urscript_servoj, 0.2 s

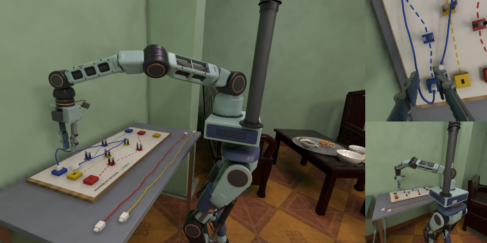R joints -49 74 -45 45 42 69 106, 628 361 110, 9 -3 -100, -100 -4 -9, 32. Torso joints 394. Base. Camera -54 883 456, 31 -90 -29, -94 -34 4
servoj([-0.8493, 1.2902, -0.7933, 0.7919, 0.7316, 1.2038, 1.8445])
rq_move(196)
set_torso([0.394])
set_base([0.000, 0.000, 0.0000])

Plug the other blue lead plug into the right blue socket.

servoj([-0.8473, 1.2836, -0.7872, 0.8041, 0.7374, 1.1945, 1.8330])
